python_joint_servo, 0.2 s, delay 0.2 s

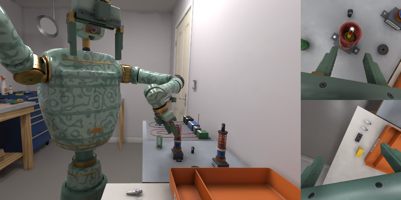R joints 134 32 -102 87 -102 127 -164, 451 -169 1304, 0 0 -100, 11 99 0, 110. L joints 86 37 -97 117 112 -135 16, 428 224 991, 20 44 -87, 92 -40 1, 50. Torso joints 386. Base. Camera 856 -404 1242, -67 73 -13, 73 68 3
right.servo_j([2.346, 0.561, -1.779, 1.522, -1.783, 2.213, -2.855])
right.gripper.move(0.110)
left.servo_j([1.497, 0.651, -1.700, 2.035, 1.949, -2.352, 0.287])
left.gripper.move(0.050)
torso.move(0.386)
base.move(0.000, 0.000, 0.000)

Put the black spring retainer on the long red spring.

right.servo_j([2.345, 0.560, -1.779, 1.522, -1.783, 2.212, -2.854])
left.servo_j([1.365, 0.522, -1.588, 1.745, 1.794, -2.304, 0.085])
left.gripper.move(0.053)
